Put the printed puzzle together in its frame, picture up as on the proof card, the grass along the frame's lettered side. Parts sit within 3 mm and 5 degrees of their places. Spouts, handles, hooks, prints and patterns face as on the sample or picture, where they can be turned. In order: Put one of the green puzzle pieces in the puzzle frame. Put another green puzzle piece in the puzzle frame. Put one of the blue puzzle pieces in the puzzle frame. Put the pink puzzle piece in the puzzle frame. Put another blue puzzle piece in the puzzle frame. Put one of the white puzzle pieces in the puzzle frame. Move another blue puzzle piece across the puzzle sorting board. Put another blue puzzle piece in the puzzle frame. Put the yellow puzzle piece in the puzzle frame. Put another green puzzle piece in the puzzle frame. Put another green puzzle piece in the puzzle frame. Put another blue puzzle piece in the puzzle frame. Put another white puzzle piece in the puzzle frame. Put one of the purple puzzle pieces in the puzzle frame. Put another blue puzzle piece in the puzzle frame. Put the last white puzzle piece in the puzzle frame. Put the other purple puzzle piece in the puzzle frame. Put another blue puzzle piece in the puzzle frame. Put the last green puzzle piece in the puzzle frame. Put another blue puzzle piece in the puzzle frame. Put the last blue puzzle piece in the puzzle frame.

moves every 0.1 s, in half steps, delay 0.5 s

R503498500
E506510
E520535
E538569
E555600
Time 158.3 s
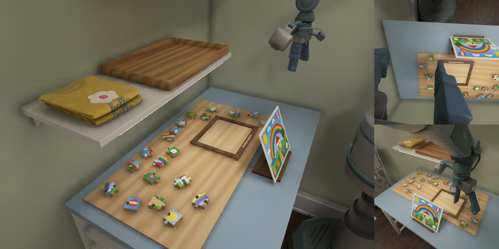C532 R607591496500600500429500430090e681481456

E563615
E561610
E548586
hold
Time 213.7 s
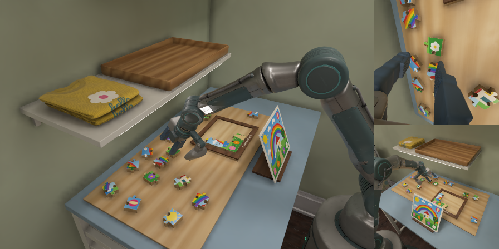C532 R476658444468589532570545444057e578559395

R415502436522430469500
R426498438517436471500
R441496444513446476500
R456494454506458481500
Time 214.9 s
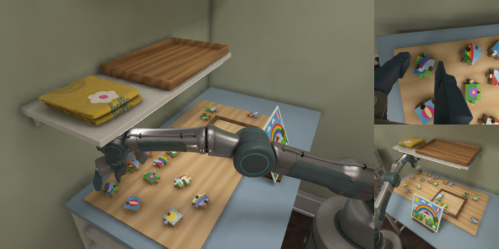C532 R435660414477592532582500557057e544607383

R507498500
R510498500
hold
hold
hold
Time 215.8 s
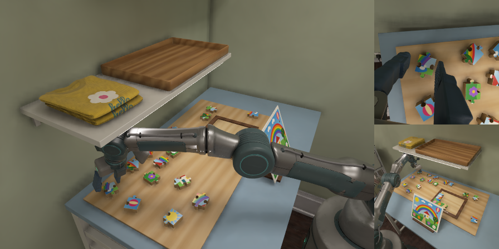C532 R435660413478592532581500558057e544606383

R506516499
R504510501
R504504501
hold
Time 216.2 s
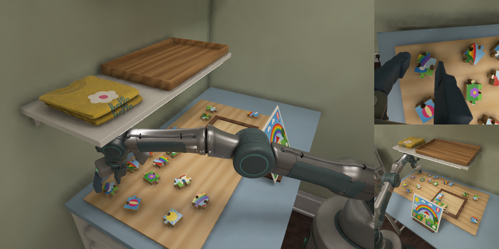C532 R435664414478592532581500558057e544606383

R506496499
hold
R506496499500500500460
R506496499500500500460
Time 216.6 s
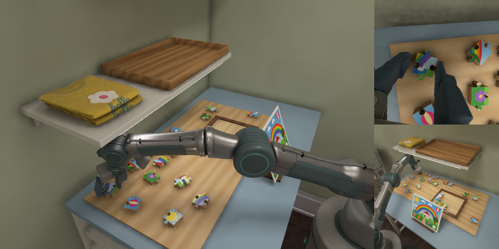C532 R435667414478592532581500558057e544606383

R504496501499500502460
R504496501500500503460
R504496501502500501490
R504488498500500500490
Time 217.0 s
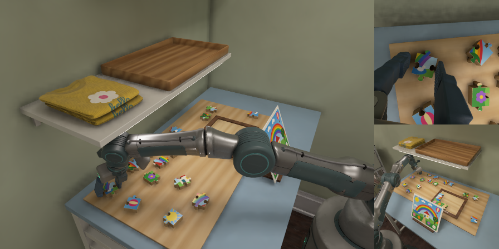C532 R435667414478592532581500558057e544605383

R504480501498500499490
R506468502
R507464500500502500500
R512474504500512507500
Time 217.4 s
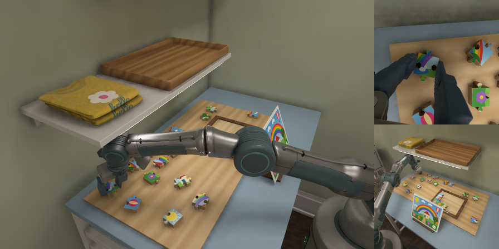C532 R435667414477592532581500558044e545604383

R520490510498526513500
R533494519496544521500
R541496526490558526500
R548496530485568530500
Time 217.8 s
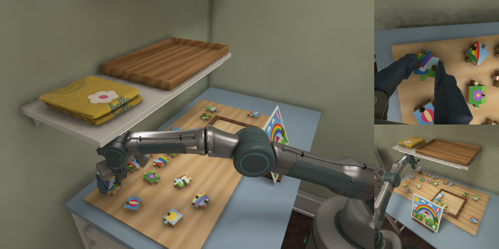C532 R435662414478592531582500558044e544606383

R553494532481572532500
R556494533480574532500
R557492534477576533500
R558494536476578533500
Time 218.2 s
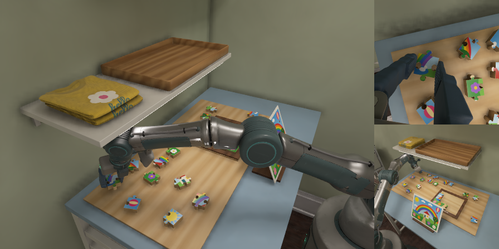C532 R439661416475590535592511538044e551590383

R560492536476578534500
R560490536475578534500
R559490536472580533500
R559490537472580534500
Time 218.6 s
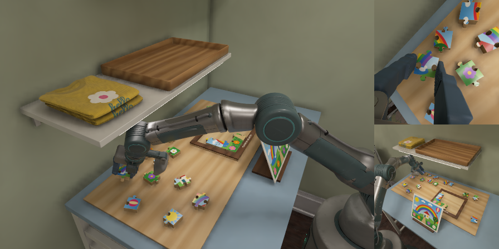C532 R451660424472589536590537478044e560576386

R561492536472580534500
R562490536471578532500
R563490538469578531500
R562490538469578532500
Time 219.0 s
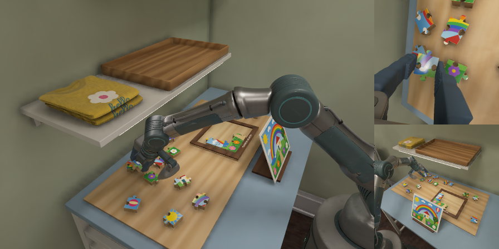C532 R461659431470588537559547434044e568566389

R560488537470578530500
R560490536471580529500
R562490536471580529500
R562490536469580528500
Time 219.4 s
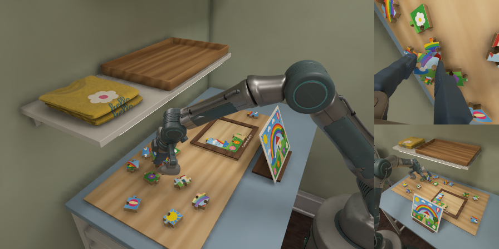C532 R473658438469589535501537407044e577559392

R562490537469578528500
R562492536468578528500
R561492538470580528500
R562492537469580526500
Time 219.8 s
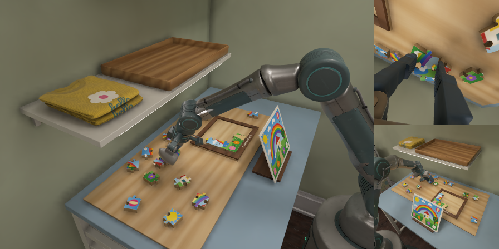C532 R487657447469589533438507422044e585553395

R561492537467580525500
R562494538468580526500
R562494538468580525500
R561496538469580523500
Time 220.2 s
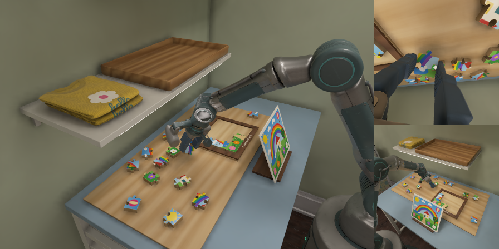C532 R498656454468590530409481462044e593549397

R561496537468580522500
R562498537469580522500
R562498537468580521500
R561500536467580522500
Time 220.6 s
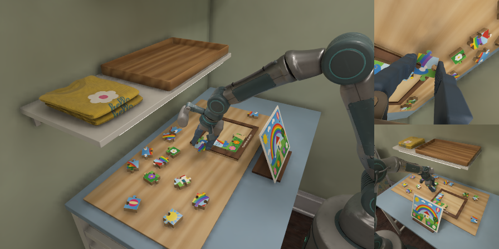C532 R512655462468591528414460531044e601546400

R561502535470582521500
R561504535469582519500
R561504536469580521500
R558508536470578519500
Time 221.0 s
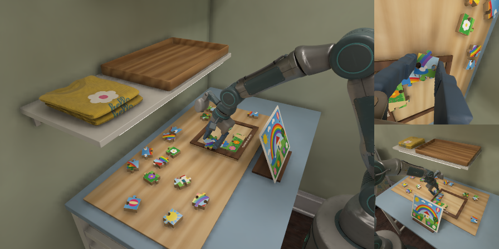C532 R525655470468591525454462580044e607544402

R554510533473574518500
R540512524480554511500
R525510514488534507500
hold
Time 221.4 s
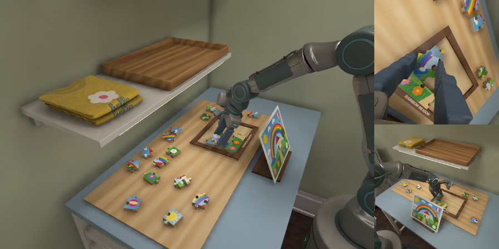C532 R536656477468592523505478597044e612544405

R504500500498504501500
hold
R501498497500500500500
hold
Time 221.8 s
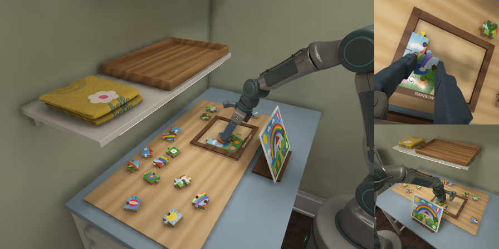C532 R546658483467592521552499586044e614544408

hold
hold
hold
R499496498
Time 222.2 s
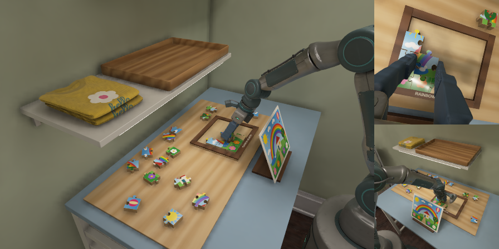C532 R546659484467592521553500585044e614544408

R496496498
hold
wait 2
R502506496500502500500
R502514496
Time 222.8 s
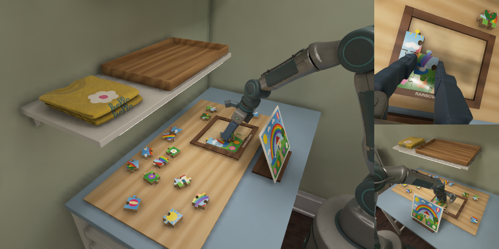C532 R546659483467592521553500585044e614544408

R502514496500502500500
R502508496
R503502498
R503502501
